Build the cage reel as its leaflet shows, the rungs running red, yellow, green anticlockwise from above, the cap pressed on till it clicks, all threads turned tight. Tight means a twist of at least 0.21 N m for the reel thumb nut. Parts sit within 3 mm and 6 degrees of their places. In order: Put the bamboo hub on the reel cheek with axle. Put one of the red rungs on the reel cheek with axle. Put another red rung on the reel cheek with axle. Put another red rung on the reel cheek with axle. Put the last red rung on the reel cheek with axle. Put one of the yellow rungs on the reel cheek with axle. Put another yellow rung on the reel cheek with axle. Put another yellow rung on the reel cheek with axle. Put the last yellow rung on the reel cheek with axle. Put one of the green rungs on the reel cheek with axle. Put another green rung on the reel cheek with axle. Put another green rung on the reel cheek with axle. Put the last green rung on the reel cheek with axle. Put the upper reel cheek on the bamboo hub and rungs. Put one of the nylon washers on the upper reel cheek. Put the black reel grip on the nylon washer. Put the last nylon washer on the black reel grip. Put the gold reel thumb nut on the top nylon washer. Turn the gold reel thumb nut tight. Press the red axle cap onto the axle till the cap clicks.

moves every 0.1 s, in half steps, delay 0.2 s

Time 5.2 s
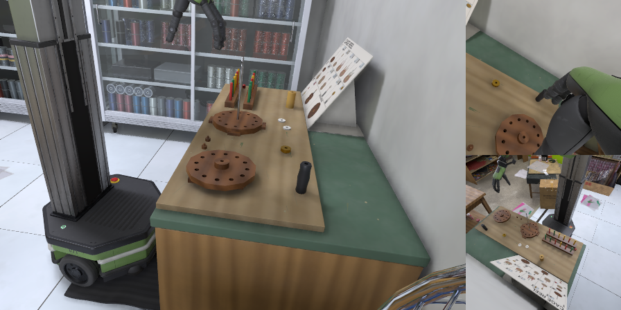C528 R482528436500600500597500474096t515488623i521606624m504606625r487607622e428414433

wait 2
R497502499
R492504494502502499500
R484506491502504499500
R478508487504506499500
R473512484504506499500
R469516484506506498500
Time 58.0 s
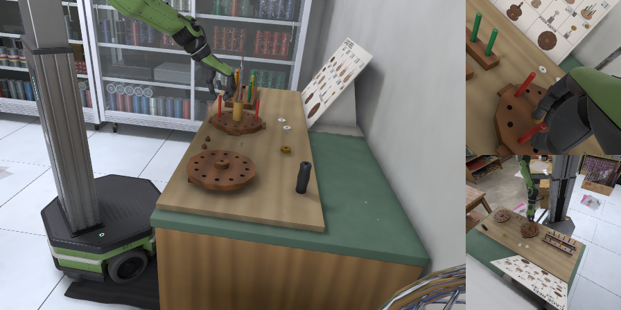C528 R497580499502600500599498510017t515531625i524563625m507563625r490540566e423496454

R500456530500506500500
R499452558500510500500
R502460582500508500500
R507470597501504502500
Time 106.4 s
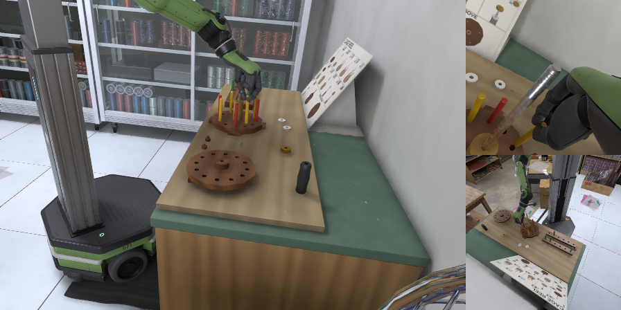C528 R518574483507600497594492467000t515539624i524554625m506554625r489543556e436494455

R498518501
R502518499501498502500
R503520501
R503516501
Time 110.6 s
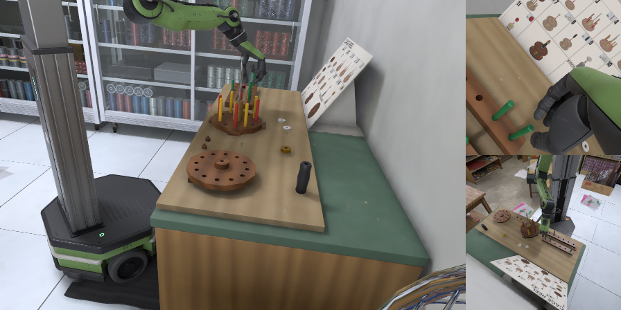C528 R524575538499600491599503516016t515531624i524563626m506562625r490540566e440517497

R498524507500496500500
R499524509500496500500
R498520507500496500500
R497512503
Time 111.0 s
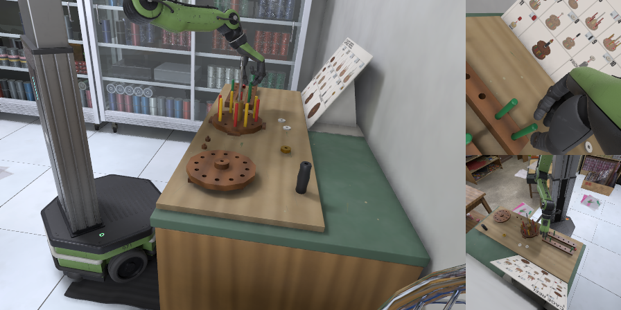C528 R524579539498600491598503518016t515531624i524563626m506562625r490540566e440517498

hold
hold
R500500500t500504500i500495500m500496500
Rm500495500
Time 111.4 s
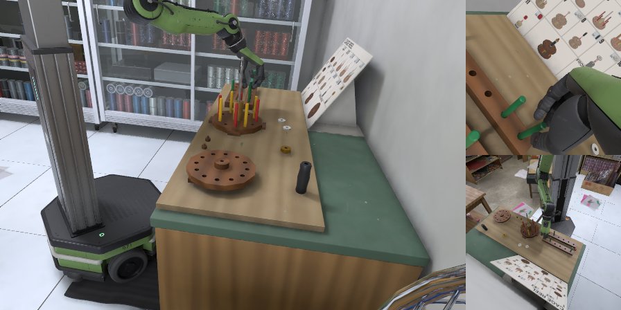C528 R524581540499600491598503520016t515531624i524563626m506562625r490540566e440518499

Rt500504500i500494500m500495500
Rt500504500i500494500m500495500
Rt500504500i500494500m500495500
Rt500504500i500494500m500495500
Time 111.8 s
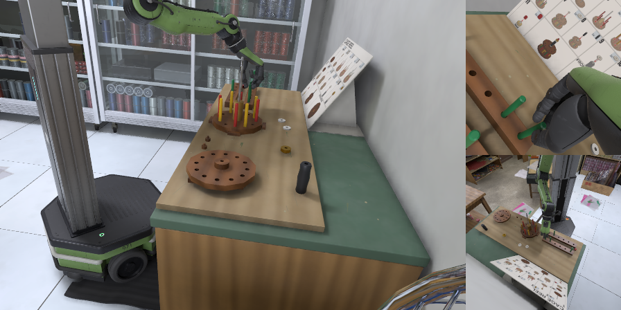C528 R524581540499600491598503520008t515535624i524558626m506558625r490540566e440518499

Rt500502499i499498499m500499499
Rt500506498i499497498m500498498r500500498
Rt501509496i499497497m500497497r500500497
Rt501509497i499497498
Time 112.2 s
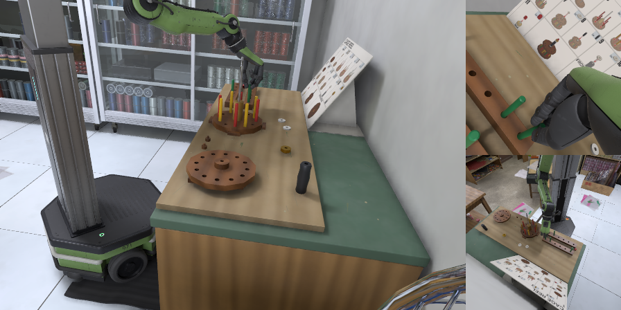C528 R524581540499600491598503520002t515536625i524553626m506555626r490540566e440518499

Ri499496499m499495499r500500497
Ri499495499m499496499r500500497
hold
R500498500r500501497
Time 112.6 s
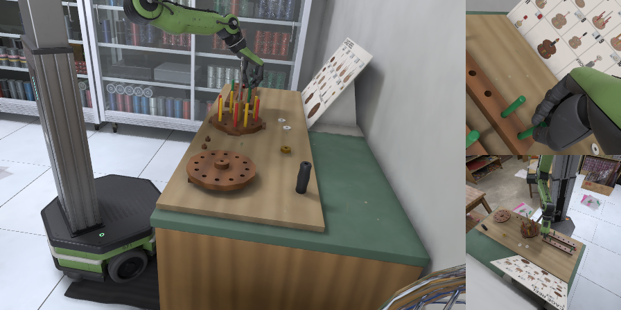C528 R524581539499600491598503520000t515539624i524554626m506554625r490540562e440518499

R500484500500502500500
R500468500500504500500
R500460500500506500500r500501497
R501460496498508501500
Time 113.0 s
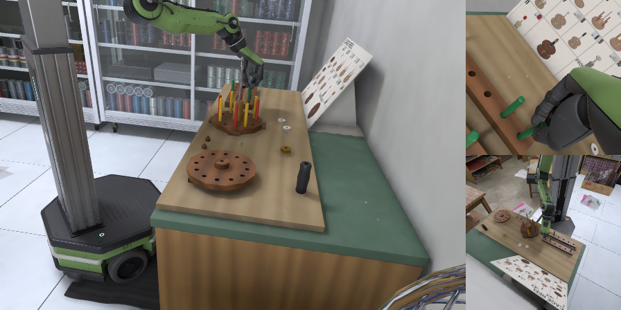C528 R524578540499600491598503519000t515539624i524553626m506553625r490541559e440517498

R503464471498516501500
R503468444499524498500
R500482422499528498500
R496496410499530496500
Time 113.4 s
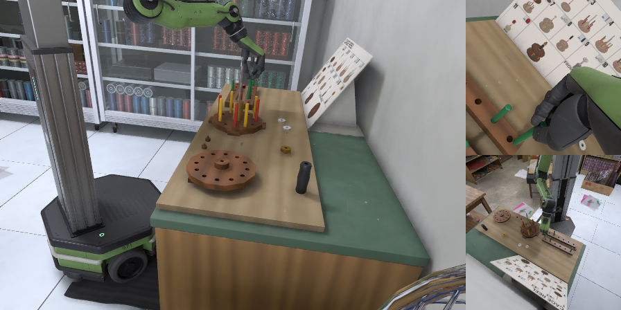C528 R524570535498600491600503509000t515539624i524553626m506553625r490542556e441515492

R493508409499526496500
R492516418499522496500
R492522437499516498500
R496522459
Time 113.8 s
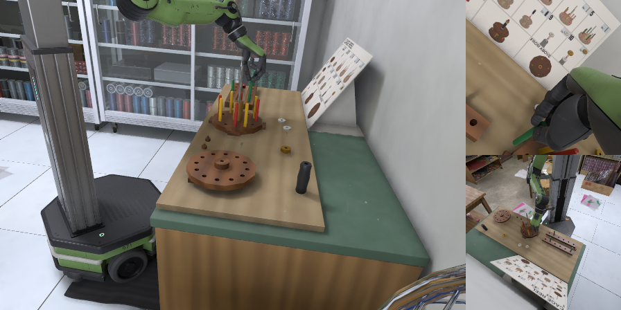C528 R523570517498600491599501489000t515539624i524553626m506553625r490542556e439511479

R499512479498504501500
hold
hold
R501500502
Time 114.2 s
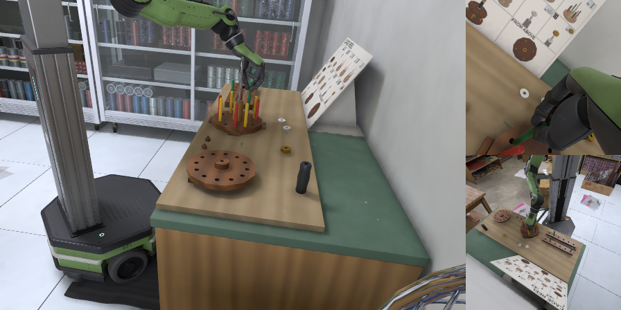C528 R522574509498600491599500483000t515539624i524553626m506553625r490542556e438509476

hold
R504508505500498500500
R509514507
R506516506501498502500
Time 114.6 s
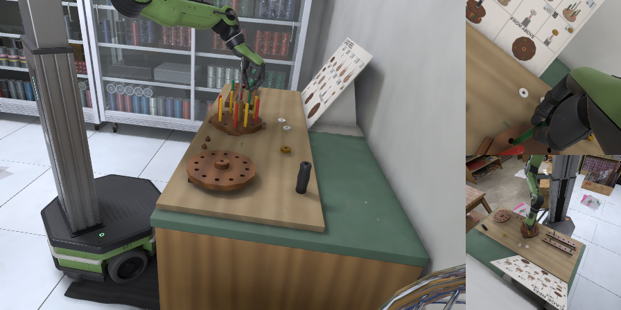C528 R522574509498600491599501484000t515539624i524553626m506553625r490542556e439510477

R503518503
R497520497
R492518494502498499500
R492512496
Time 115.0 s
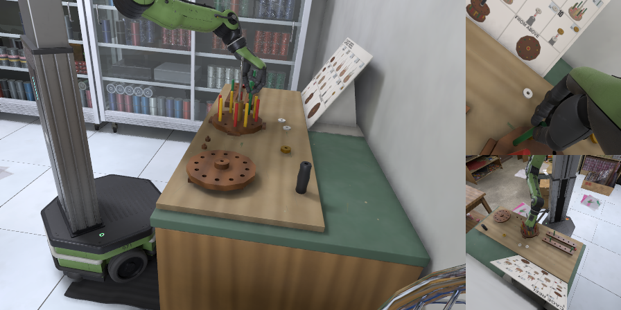C528 R523578510497600491599502485000t515539624i524553626m506553625r490542556e439511479

R497504499500500500500
hold
hold
hold
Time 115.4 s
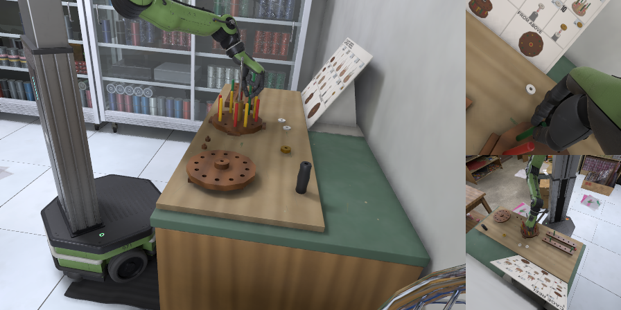C528 R522580510497600492599502485000t515539624i524553626m506553625r490542556e438511479

Rr500501500
Rt500504499i499499499m500500499r500500502
Rt500497500i500505500m501505500r500499505
Rt500493501i500509500m501509500r501497509
Rt500492501i500508500
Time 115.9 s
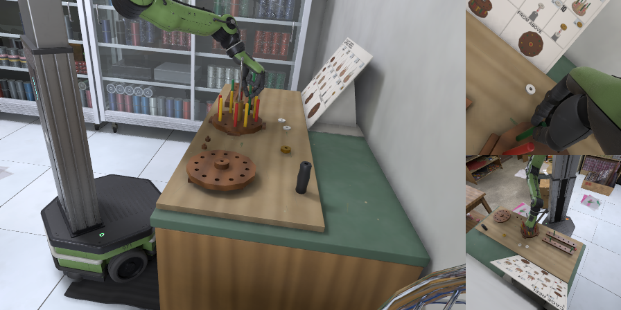C528 R522580510497600492599502485001t515539624i524555625m506555625r490542558e438511479

Ri499506500m500506501r500499505
Ri499502500m500502500
hold
hold
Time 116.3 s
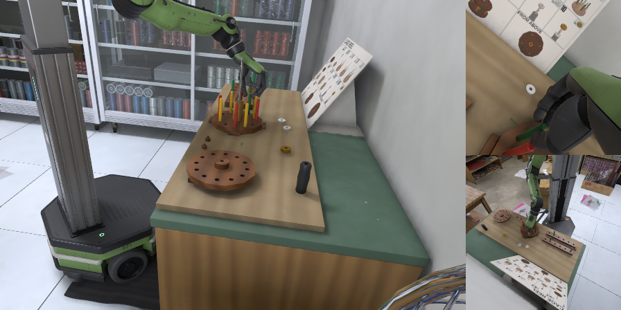C528 R522580510497600492599502485017t515531625i524563625m506563625r490540566e438511479

hold
hold
hold
hold
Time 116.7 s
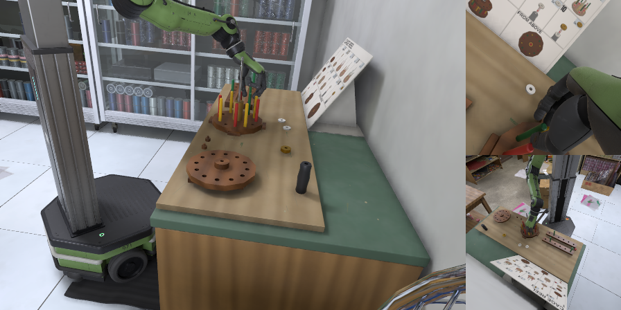C528 R522580510497600492599502485017t515531625i523563625m506563625r490540566e438511479

R500484500499502498500
R499466504
R497456527499490496500
R495456553498476494500
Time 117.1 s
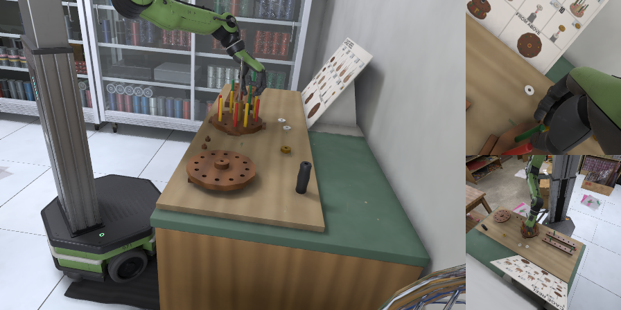C528 R522576510498600492599501485017t515531625i523563625m506563625r490540566e438510478

R496464572500468494500
R500478585502466493500
R505492592502466495500
R506504594502466495500
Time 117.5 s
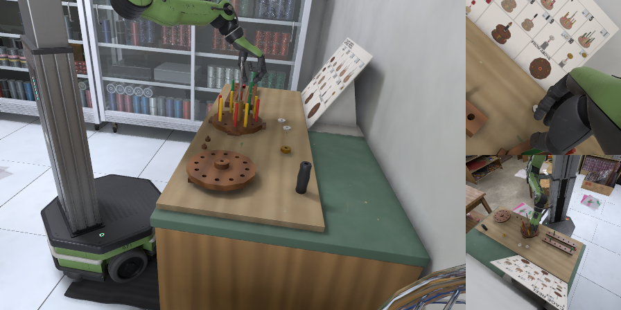C528 R522569524504600492600496506017t515531625i523563625m506563625r490540566e437512481

R508516593502466493500
R511524590502468493500
R508530569502476493500
R503530544502484495500
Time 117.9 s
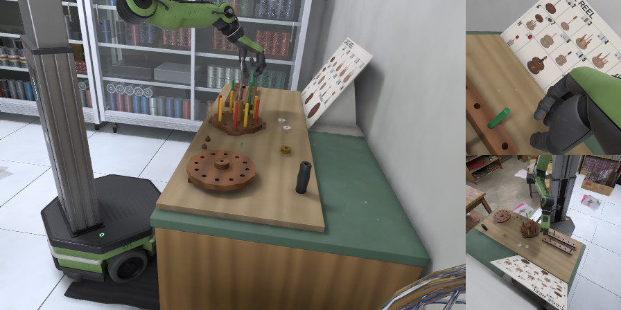C528 R525571543511599494595492530017t515531625i523563625m506563625r490540566e437517496

R500520519
R500506506
hold
hold
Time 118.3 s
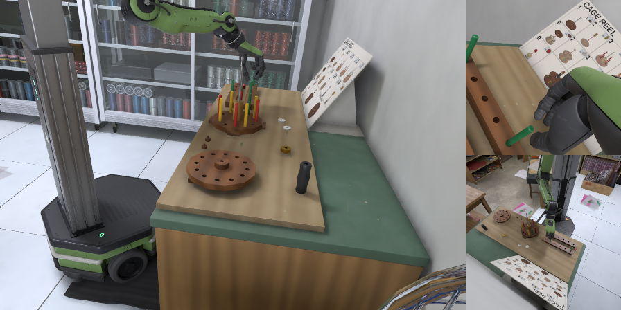C528 R526576549513599496593489536017t515531625i523563625m506563625r490540566e437519501

R497512503500498500500
R496524506
R498526505500498500500
R499520504500498500500
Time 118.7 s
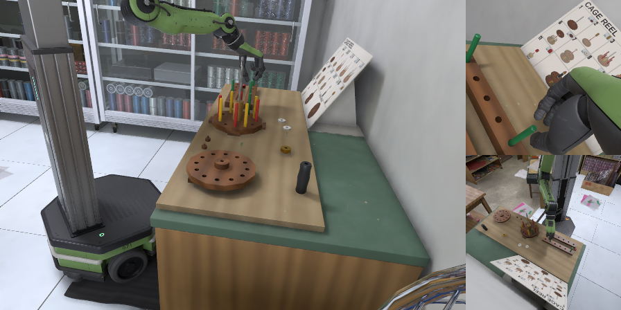C528 R525578550513599496592489537017t515531625i523563625m506563625r490540566e437519502

R499512503
hold
hold
Rt500505500i500496500m500496500
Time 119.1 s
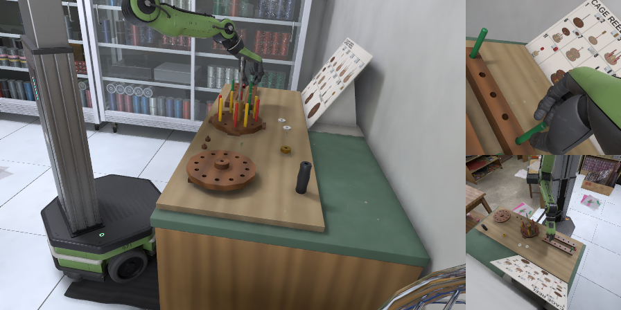C528 R525581551513599496592489538017t515531625i523563625m506563625r490540566e437519503

Rt500506500i500495500
Rt500506500i500495500m500496500
Rt500505500i500495500m500495500
Rt500505500i500495500
Rt500505500i500494500m500495500
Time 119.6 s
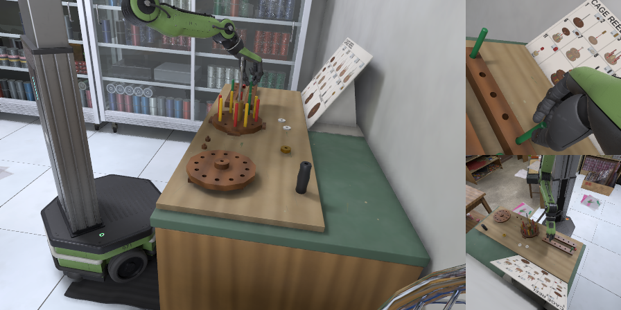C528 R525581551513599496592489538005t515537625i523557626m507558625r490540566e437519503

Rt500502499i500499499m500499499
Rt500506497i499498498m500498498r500500499
Rt501510496i499497498m499496498r500500497
hold
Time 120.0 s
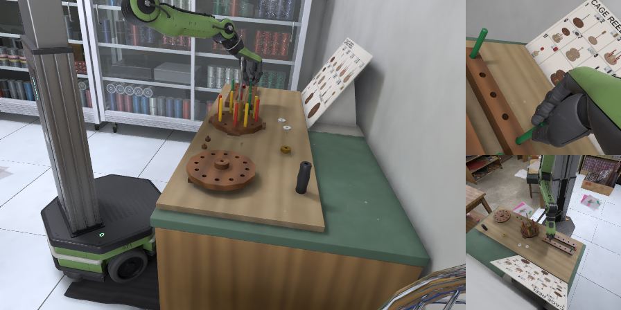C528 R525581551513599496592489538002t515538625i524555625m507557625r490540566e437519503

Rr500500497
Rt500507498m500495498r500500497
Ri499496499
Rr500500497
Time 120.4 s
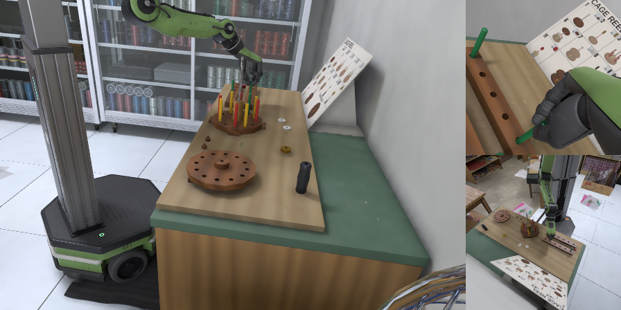C528 R525581550513599496592489538000t516540624i524554625m506556625r490540562e437519503

hold
R500496500r500501497
R500484500
R500470500500502500500
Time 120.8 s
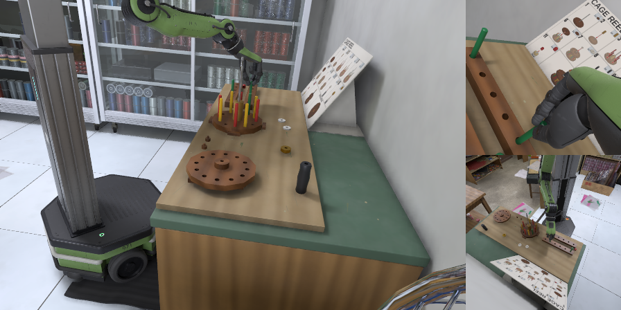C528 R525581551513599496592489538000t515540624i524554625m506556625r490540559e437519503

R498460501i499497499r500501498
R496458495500504500500
R484462474501510502500
R467468450501514504500r500501499
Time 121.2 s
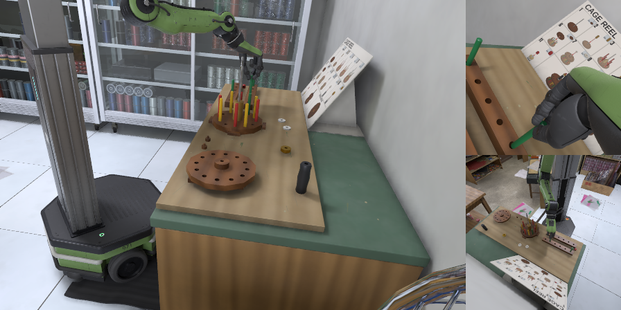C528 R525573550513599496592489536000t515540624i524554625m506556625r490542556e436519500

R451478433499514504500
R442486427499512504500
R437494425499508503500
R437500425
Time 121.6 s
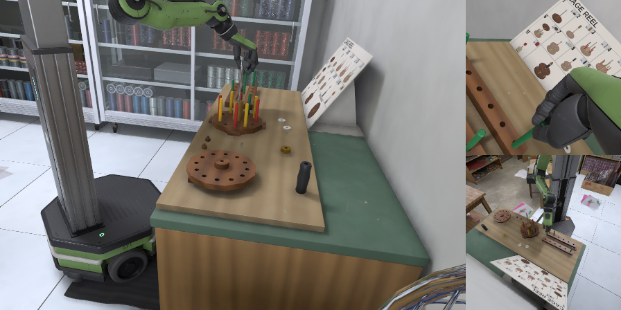C528 R515568537510599495596492527000t515540624i524554625m506556625r490543555e430516485

R440504421498498501500
R446508419498494501500
R459516419500492500500
R474522422500490500500
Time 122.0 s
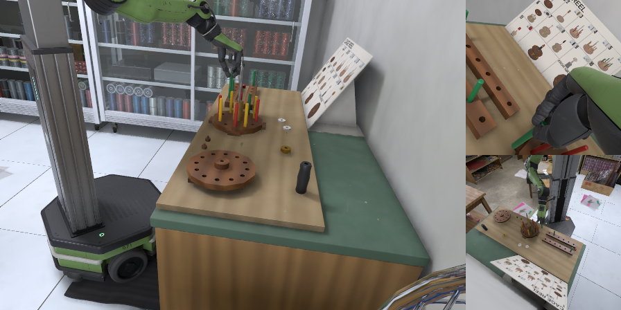C528 R502568520510599494596492528000t515540624i524554625m506556625r490543555e423505464

R494526441499490498500
R506524462
R506516481
hold
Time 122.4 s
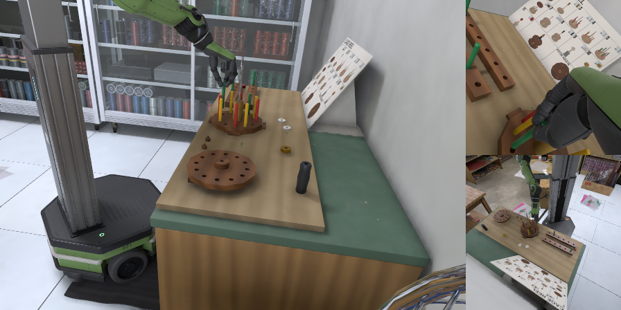C528 R500573507511599495594492534000t515540624i524554625m506556625r490543555e424496454

hold
R501498502500498500500
hold
R500500500
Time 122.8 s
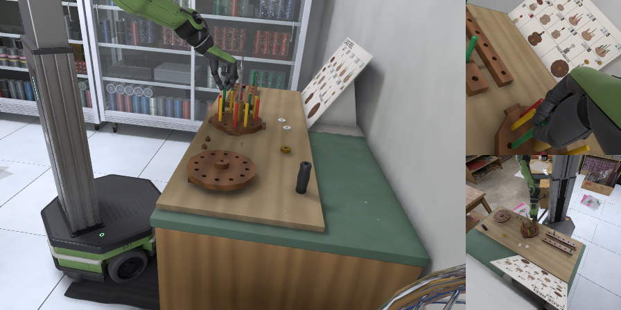C528 R500574507511599495594491534000t515540624i524554625m506556625r490543555e424496454

hold
R499506504
R501514508
R502518506
R501518502
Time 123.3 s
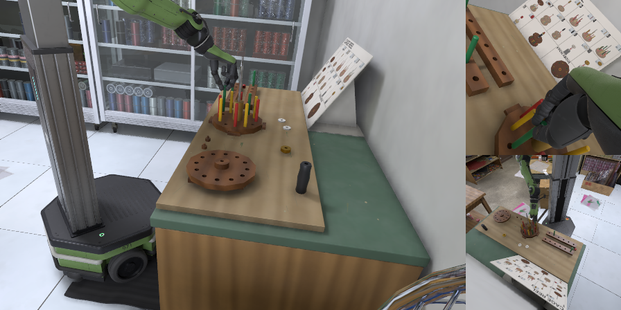C528 R500575507511599495594491534000t515540624i524554625m506556625r490543555e423497456

R499518496
R498518494
R499512496
hold
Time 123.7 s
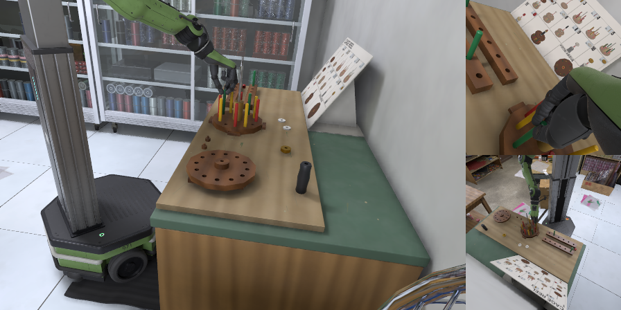C528 R500579507511599495593491535000t515540624i524554625m506556625r490543555e422500458

R500500500
Rt499507497m500495497
Rt499505498i499498499m500496498
Rt500502500i500499500m500499500
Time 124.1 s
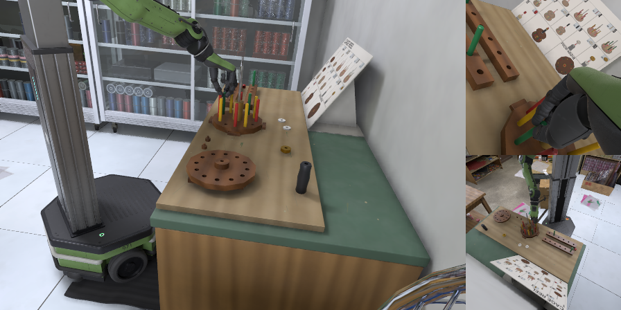C528 R500580507511599495593491534000t515540624i524554625m506556625r490543555e422500458

Rt500499500i500501500m500501500
Rt500498500i500502500m500503500
Rt500497500i500504500m500504500
Rt500496500i500505500m500504500
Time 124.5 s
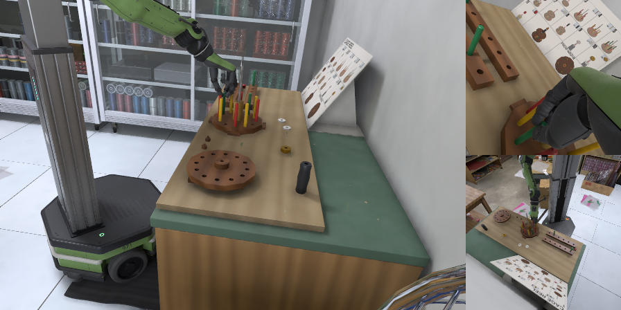C528 R500580507511599495593491534002t515538624i524555626m506557625r490543555e422500458

Rt500494500i500507500m500505500r500498505
Ri500505500m500503500r500497506
Rr500497507
Rr500500506
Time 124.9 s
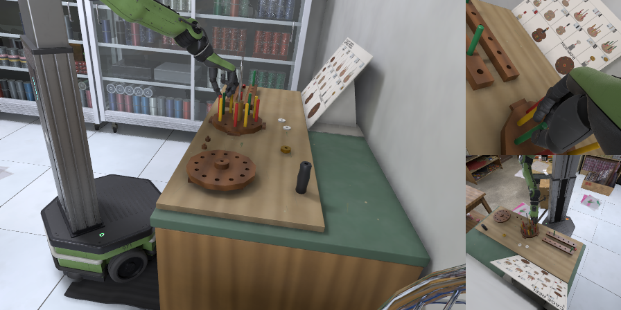C528 R500580507511599495593492534015t515532624i523562625m506563625r490541559e422500458

hold
Rr500501503
hold
hold
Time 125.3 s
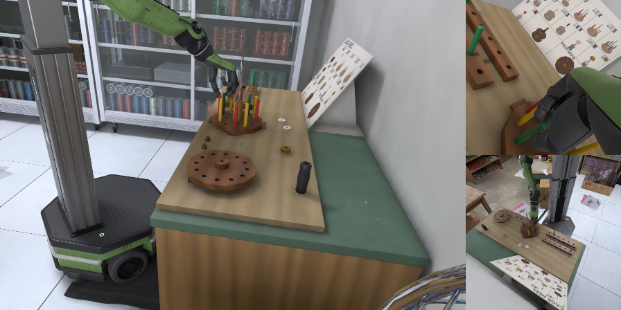C528 R500580507511599495593492534017t515531624i524563625m506563625r490541566e422500458

R500484500
R499466504
R502454529500502500500
R506452559499504498500
R510460588
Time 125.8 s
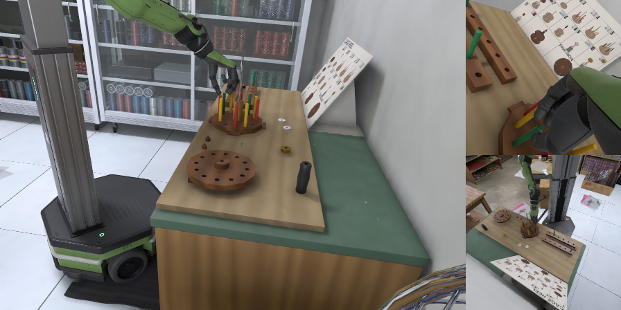C528 R500575508511599495594491534017t515531624i524563625m506563625r490541566e423498456

R513474603
R518490610499496503500
R522504609499492503500
R522516603501486502500
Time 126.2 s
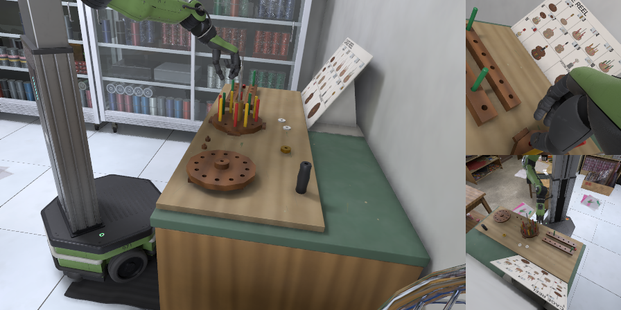C528 R503568527511599495594491533017t515531624i524563625m506563625r490541566e422511473

R519526595501484502500
R513532572500486500500
R508532546500490500500
R503520520
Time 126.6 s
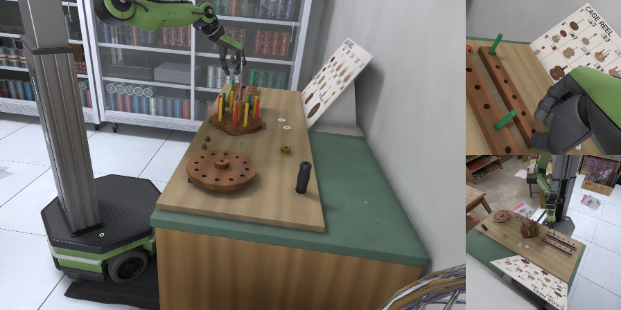C528 R508572548510599495590493542017t515531624i524563625m506563625r490541566e424520494

R502506506
hold
hold
R497512503500498500500
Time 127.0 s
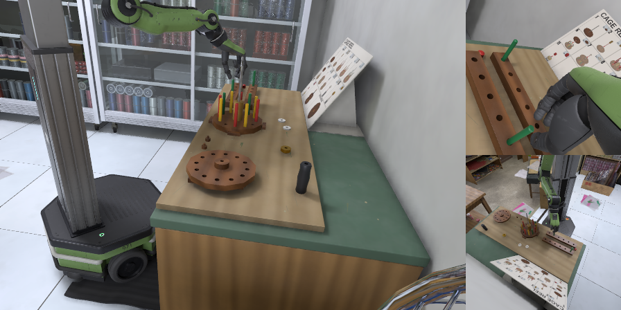C528 R509575552510599495589493545017t515531624i524563625m506563625r490541566e425520497

R496524506500496500500
R496526506
R497520503500498500500
R499510503
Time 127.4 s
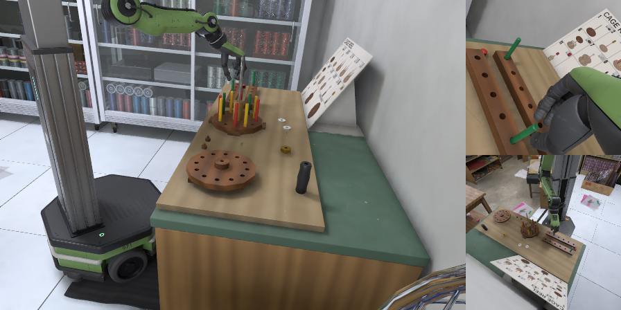C528 R508579552510599496588493546017t515531624i524563625m506563625r490541566e424521499

hold
hold
Rt500504500i500496500m500496500
Rt500505500i500495500m500495500
Rt500505500i500495500m500495500
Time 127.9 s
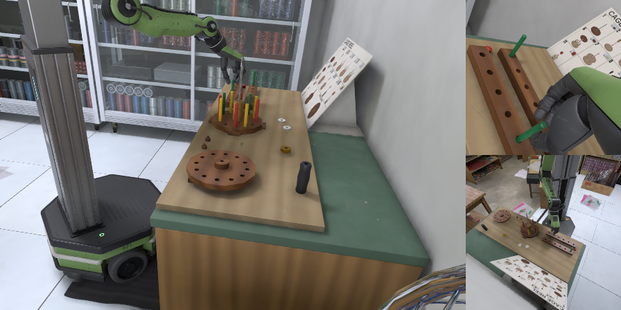C528 R508581553510599496588493547016t515531624i524563625m506563625r490541566e424521499

Rt500505500i500494500m500495500
Rt500504500i500495500m500495500
Rt500504500i500494500m500495500
Rt500501499i500498499m500499499
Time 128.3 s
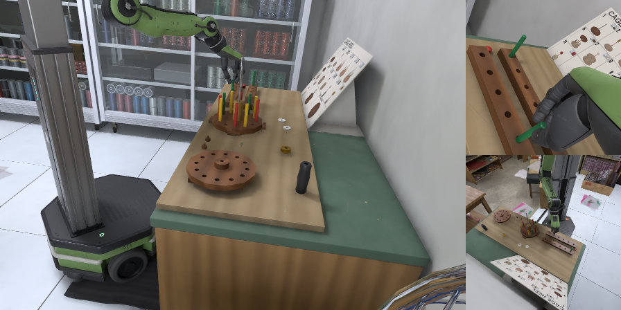C528 R508581553510599496588493547004t515537625i524556626m506557626r490541566e424521499

Rt500506497i499497498m500498498r500500499
Rt501510496i499497498m500497497r500500497
hold
Rt501508498r500500497
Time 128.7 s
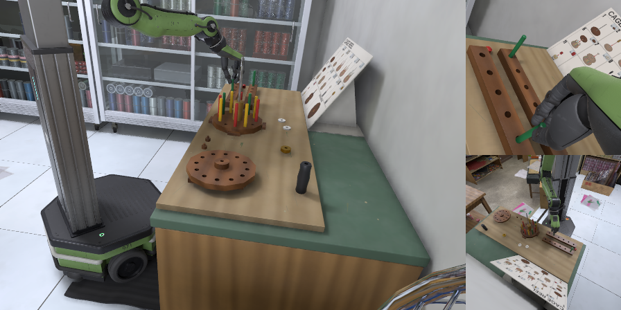C528 R508581553510599496588493547001t515538624i524554625m506555625r490541565e424521499

Ri499496499r500500497
hold
Rm500496499r500500497
hold
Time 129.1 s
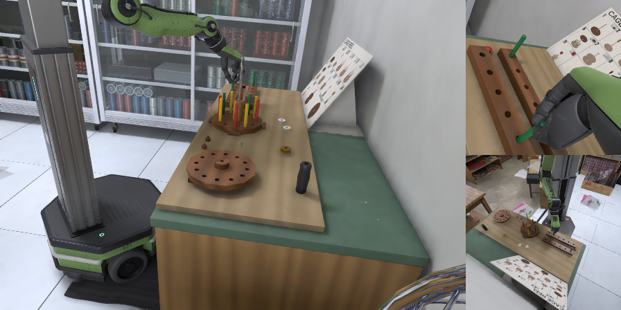C528 R508581553510599496588493547001t516539624i524554625m506555625r490541561e424521499

R500498500r500501497
R500484500
R500470500500502500500
R498462501t500507498r500501498
R497458497500502500500
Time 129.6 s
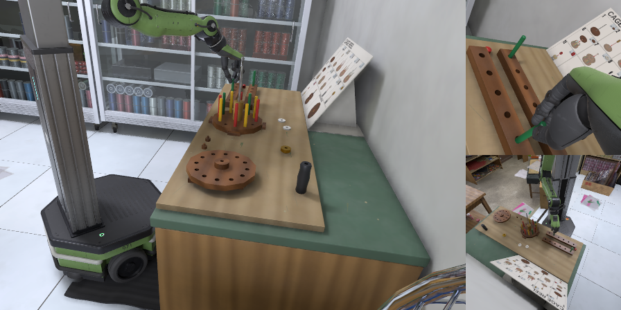C528 R508578553511599496588493547001t516539624i524554626m507555625r490542558e424521499

R484452480500506500500
R469450460501508502500
R457458439500510500500
R452470424500510500500
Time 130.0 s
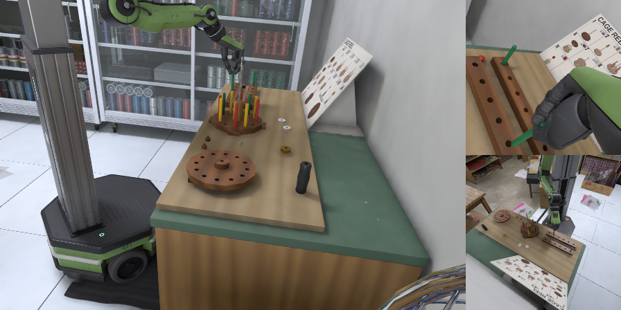C528 R506569550510599496590493544001t516539624i524554626m507555625r490542556e422519492

R453482415498510501500
R458490411499508503500
R465496408499506503500
R471500406499506503500
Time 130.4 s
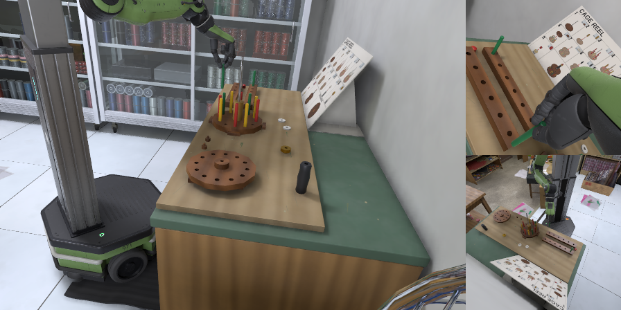C528 R495563534509599495592493537001t516539624i524554626m507555625r490542556e418510470

R477506406498504505500
R485510404498504507500
R495514402497504510500
R504516405495506510500
